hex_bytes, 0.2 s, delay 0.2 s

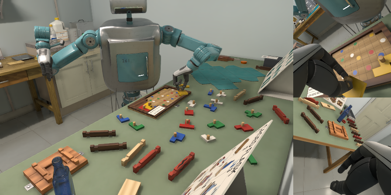R -485 335 953, 0 100 0, 20 0 -98, 12, tips 15 28 125, 15 65 126, 7 43 74. L 173 448 1041, 0 100 -1, 95 -1 -30, 2, tips 15 -33 124, 16 -56 126, 6 -44 69. Base. Camera 1310, -1 43 90, 100 3 0

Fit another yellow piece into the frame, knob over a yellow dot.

800800800800800800E0580080080080080080080080080092D5E77FC8057F2B3EFFF800800800800800800800800800800800800
